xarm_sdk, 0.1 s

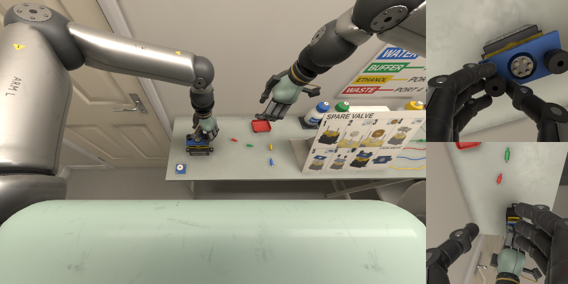R 468 -177 314, 19 24 -95, -98 3 -19, 44, tips 0 -32 145, 23 30 146, 0 30 146, -23 30 146. L 466 32 141, 0 0 -100, 45 89 0, 21, tips 0 18 145, 23 -10 145, 0 -21 147, -23 -12 145. Base. Head 0 60. Camera 124 -2 680, 49 0 -87, 0 -100 0
right.set_servo_cartesian([468.0, -177.1, 313.8, -168.5, 13.8, -88.9])
right.set_gripper_position(297)
right.move_thumb(0.0, -31.6, 144.5)
right.move_index(23.0, 30.2, 146.5)
right.move_middle(0.0, 30.2, 146.5)
right.move_ring(-23.0, 30.2, 146.5)
left.set_servo_cartesian([465.7, 31.8, 140.6, 179.9, 0.0, 153.3])
left.set_gripper_position(143)
left.move_thumb(0.0, 18.0, 144.7)
left.move_index(23.0, -10.2, 144.9)
left.move_middle(0.0, -20.9, 147.1)
left.move_ring(-23.0, -12.0, 144.8)
base.move(0.0, 0.0, 0.0)
head.move(0.0, 60.1)

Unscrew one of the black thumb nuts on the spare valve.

right.set_servo_cartesian([467.3, -177.0, 313.8, -168.5, 13.8, -88.9])
right.set_gripper_position(302)
right.move_thumb(0.0, -32.0, 144.6)
right.move_index(23.0, 30.6, 146.6)
right.move_middle(0.0, 30.6, 146.6)
right.move_ring(-23.0, 30.6, 146.6)
left.set_servo_cartesian([462.4, 32.5, 140.3, 179.8, -0.1, 180.4])
left.set_gripper_position(43)
left.move_thumb(0.0, 13.0, 143.2)
left.move_index(23.0, -12.4, 145.4)
left.move_middle(0.0, -13.4, 145.1)
left.move_ring(-23.0, -13.7, 145.3)
base.move(-0.2, -0.1, 0.0)
head.move(-0.1, 59.9)
